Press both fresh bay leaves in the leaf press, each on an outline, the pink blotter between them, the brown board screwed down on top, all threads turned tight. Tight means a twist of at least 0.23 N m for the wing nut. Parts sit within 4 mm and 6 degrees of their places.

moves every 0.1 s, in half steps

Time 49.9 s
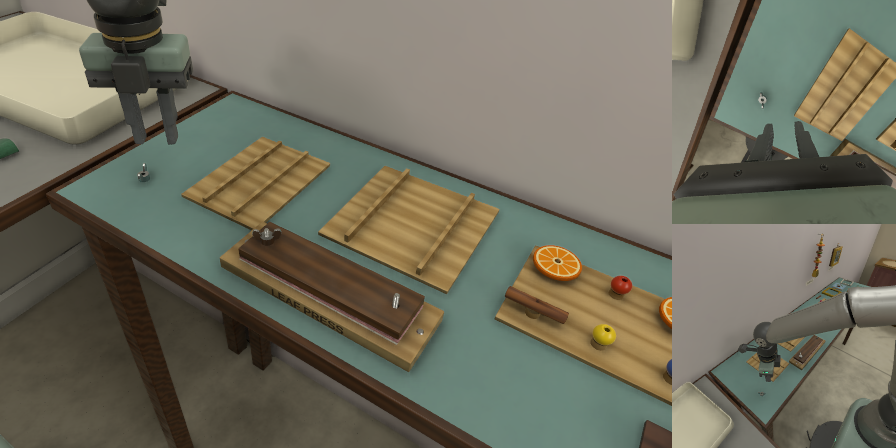C541 R441594396500600500600500502030e423491318

R435532539500506500500
R458540527
R479542513e492512530
R493534505
R497520501
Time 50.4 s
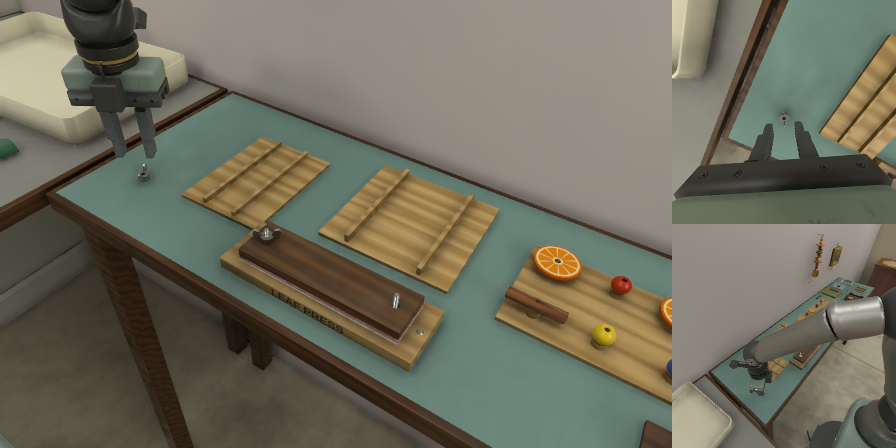C541 R433604401500600500600500500030e421495326

R501508498
hold
R502500501
hold
hold
hold
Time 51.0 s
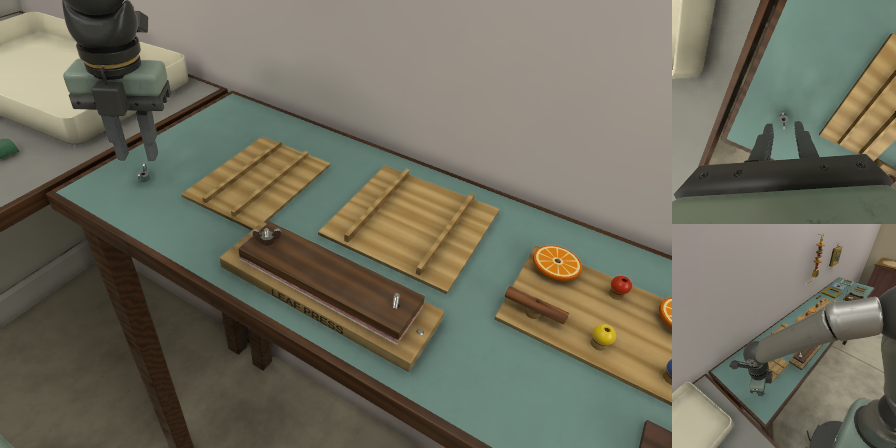C541 R433605401500600500600500500030e421495327

R500512500500500500496
R500524500
R501534503
R500536500
R500530500
